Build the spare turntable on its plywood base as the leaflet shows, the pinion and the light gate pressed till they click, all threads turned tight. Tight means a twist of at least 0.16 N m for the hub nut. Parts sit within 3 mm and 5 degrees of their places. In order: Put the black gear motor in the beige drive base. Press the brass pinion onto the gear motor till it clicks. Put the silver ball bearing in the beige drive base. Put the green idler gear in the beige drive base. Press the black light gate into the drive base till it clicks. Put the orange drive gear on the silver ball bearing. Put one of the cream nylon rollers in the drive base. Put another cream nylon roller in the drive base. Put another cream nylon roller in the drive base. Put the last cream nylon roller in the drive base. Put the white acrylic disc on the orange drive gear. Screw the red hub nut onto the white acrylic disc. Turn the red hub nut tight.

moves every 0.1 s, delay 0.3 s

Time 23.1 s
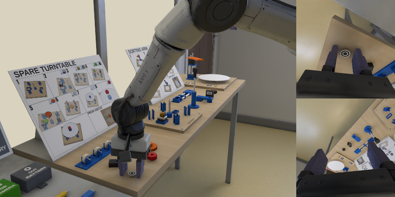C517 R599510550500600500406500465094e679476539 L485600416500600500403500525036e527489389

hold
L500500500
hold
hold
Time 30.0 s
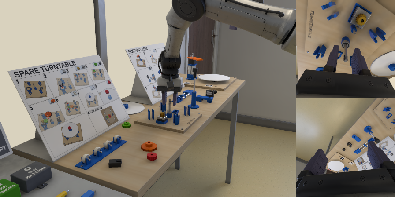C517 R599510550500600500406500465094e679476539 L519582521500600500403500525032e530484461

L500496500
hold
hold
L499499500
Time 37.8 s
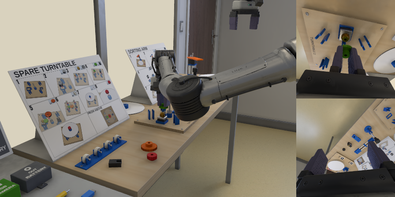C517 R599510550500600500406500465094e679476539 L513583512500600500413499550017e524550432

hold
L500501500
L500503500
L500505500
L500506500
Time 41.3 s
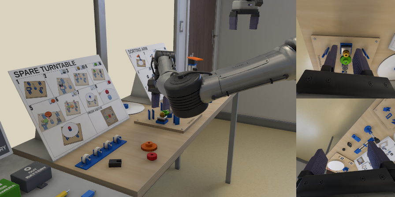C517 R599510550500600500406500465094e679476539 L508581498490599488422500562038e521545423

L481500461491513510500
L482499461492514510500
L482498462492514511500
L482498462493513511500
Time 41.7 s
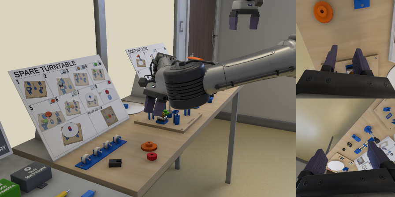C517 R599510550500600500406500465094e679476539 L500581482473594478436500577038e519535410

L481498462494513512500
L481498462494514512500
L482498463495514512500
L482498463496513512500
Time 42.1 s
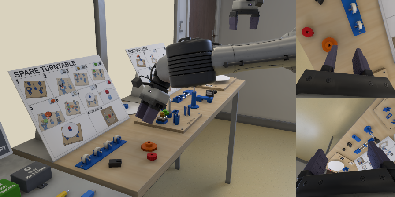C517 R599510550500600500406500465094e679476539 L491581465454585475453500588038e520519398

L481498463496513513500
L481499463497513513500
L482500464497513513500
L484507467498513512500
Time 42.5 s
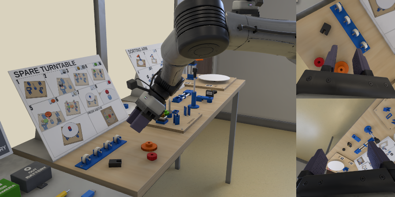C517 R599510550500600500406500465094e679476539 L483580450435573481472500596038e523500391

L486517471499511511500
L491525480499508507500
L496527490500504504500
L499518497
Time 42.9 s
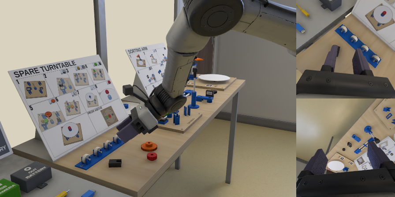C517 R599510550500600500406500465094e679476539 L475581435420559493491500600038e526490389

hold
hold
L500500500
hold
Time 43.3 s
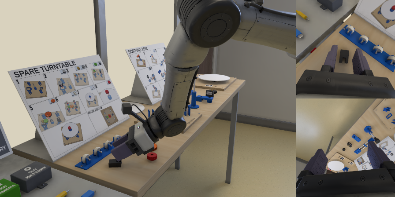C517 R599510550500600500406500465094e679476539 L472590429415553499499500600038e525496389

L500505501
L500511501
L500514501
L500513500
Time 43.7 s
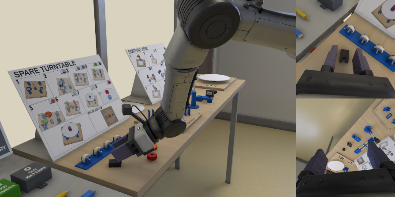C517 R599510550500600500406500465094e679476539 L472591429415553499498500600038e524496389

L500509500
hold
hold
hold
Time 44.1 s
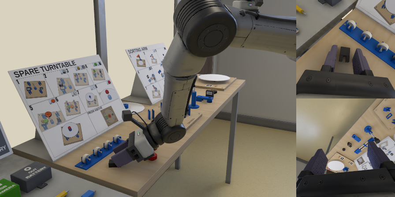C517 R599510550500600500406500465094e679476539 L472596429415553499498500600038e523501390

L500500500500499500471
hold
hold
hold
hold
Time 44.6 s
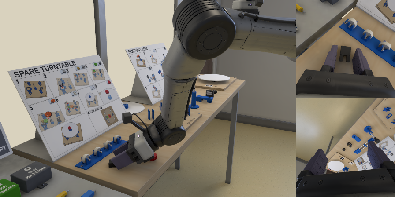C517 R599510550500600500406500465094e679476539 L472597429415553498498500600038e523502390

hold
hold
hold
hold
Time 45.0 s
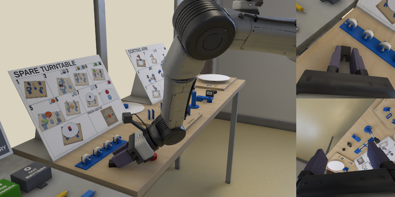C517 R599510550500600500406500465094e679476539 L472597429415553498497500600023e523502390

Le502503494
Le503505491
L500500500e503505491
Le503505491
Le503506491
hold
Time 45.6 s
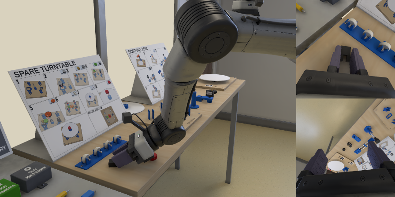C517 R599510550500600500406500465094e679477539 L472597429415553498497500600023e524503388

Le503505492
hold
Le503506493
Le504507490
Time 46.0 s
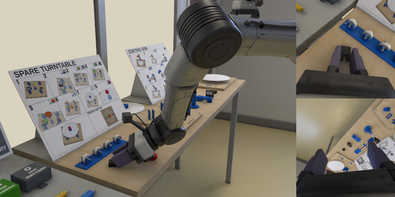C517 R599510550500600500406500465094e679476539 L472597429415553498497500600023e525505385

hold
Le503505493
Le504507491
Le504508491
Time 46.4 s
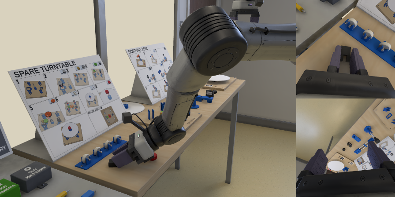C517 R599510550500600500406500465094e679476539 L472596429415553498497500600023e526508382

Le504507492
L500500500e504507491
Le504508492
Le504507492
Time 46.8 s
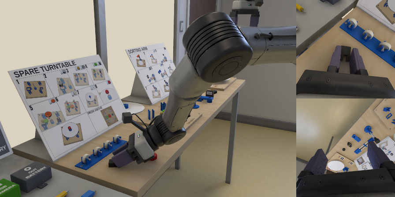C517 R599510550500600500406500465094e679476539 L472596429415553498497500600023e527511379

L500492500e507505488
L500477500e511500482
L500462500500500499500
L500452502500501499500
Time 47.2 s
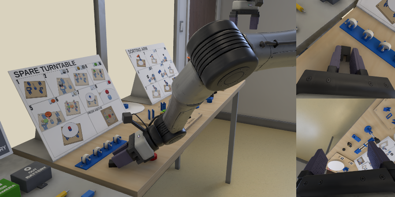C517 R599510550500600500406500465094e679477539 L472596429415553498497500600023e529514376

L503450509500502497500
L508453520500503493500e509494490
L513464531500504488500
L517479540500505484500
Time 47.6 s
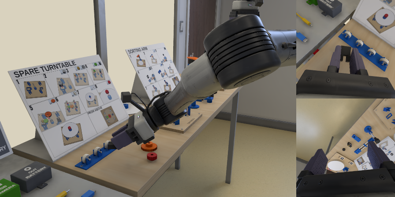C517 R599510550500600500406500465094e679476539 L473579430416554499498500600023e535512367

L519492544500506482500
L520499546499507482500
L520502545499507482500
L520503545498506481500
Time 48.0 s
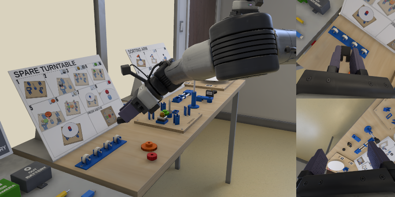C517 R599510550500600500406500465094e679477539 L479567444428569503505500600023e535510366

L520502544498506482500
L520502544498506482500
L520502543497506482500
L521501544497506482500
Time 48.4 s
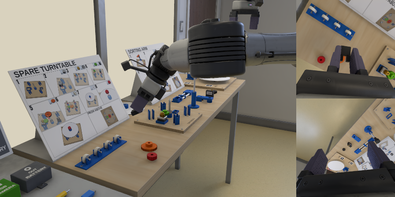C517 R599510550500600500406500465094e679477539 L488567463450586507514501599023e527512379

L521501544496506482500
L521501544496507482500e487505546
L521500543496507482500e489502549
L520500543495506483500
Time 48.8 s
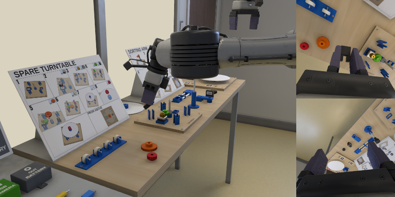C517 R599510550500600500406500465094e679477539 L497568481474596506523500597023e520515395

L520500542495506483500
L521500542495506483500
L521500543494506483500
L520500543493506484500
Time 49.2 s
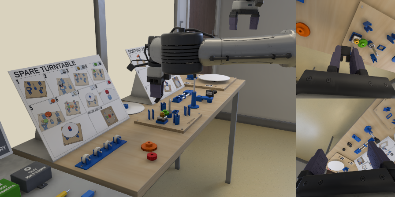C517 R599510550500600500406500465094e679476539 L506568499500600500532500595023e517517416

L520501542493506484500
L520503541493506484500
L519509538493506485500
L517519534494505487500
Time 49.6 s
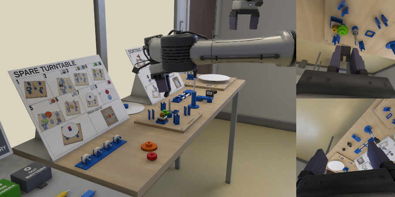C517 R599510550500600500406500465094e679476539 L515568517525596489541500591023e518520439

L513530526495504490500
L508537516497502494500
L503537508499501497500e514515520
L500533502
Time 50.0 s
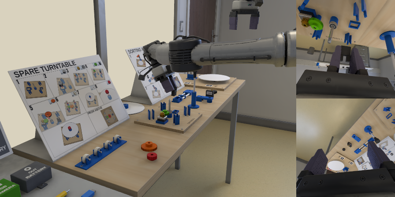C517 R599510550500600500406500465094e679476539 L523573533543587476548500588023e526525463

L499522500500500501500
L500510500
L500502500
hold
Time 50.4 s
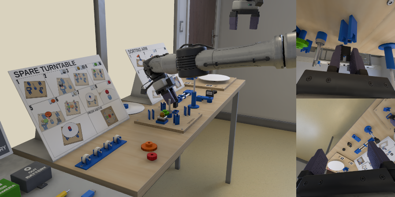C517 R599510550500600500406500465094e679476539 L525588536546585474550500587023e533532473

hold
L500501500
L500503500
L500505500
L500506500
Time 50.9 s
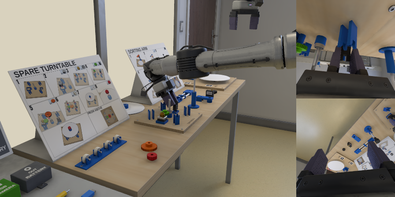C517 R599510550500600500406500465094e679476539 L525589536546585474550500587023e533533473

L500506501
L500506501
L500507500
L500506500500500500500
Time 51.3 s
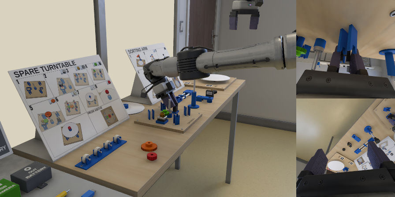C517 R599510550500600500406500465094e679476539 L525591536546585474550500587023e534534474

L500507499
L500510499
L500511499
L501500500500500501500
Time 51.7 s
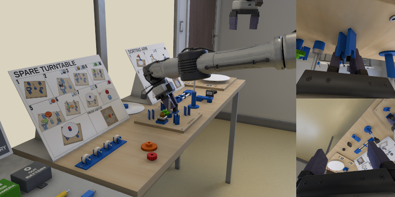C517 R598510550500600500406500465094e679476539 L525593536547584473550500587023e535535475

hold
hold
hold
hold
